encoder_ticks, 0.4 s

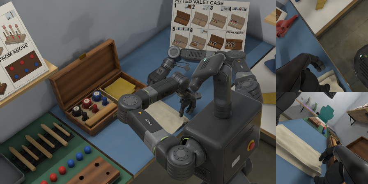R joints 72 50 -72 75 131 -66 -80, 524 -194 40, 1 34 -94, 3 94 34, 41, tips 15 19 124, 24 75 125, 6 75 125, -10 40 66, -21 39 60. L joints 96 -10 -99 88 89 -64 6, 326 -184 38, 1 34 -94, 4 94 34, 40, tips 15 -19 124, 24 -74 125, 6 -74 125, -10 -40 66, -21 -39 60. Torso joints 231. Base. Camera -484 926 1496, 51 -51 -69, -73 -68 -5
2863,2613,1223,2903,3543,1301,1138,41,15,19,124,24,75,125,6,75,125,-10,40,66,-21,39,60,3142,1937,920,3046,3061,1323,2113,40,15,-19,124,24,-74,125,6,-74,125,-10,-40,66,-21,-39,60,231,0,0,2048

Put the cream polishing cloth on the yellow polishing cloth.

2883,2624,1227,2912,3546,1286,1156,41,15,19,125,24,74,125,6,75,125,-10,40,66,-21,39,60,3120,1938,976,3042,3038,1263,2108,41,15,-19,124,24,-74,126,6,-74,125,-10,-40,66,-21,-39,60,231,0,0,2048
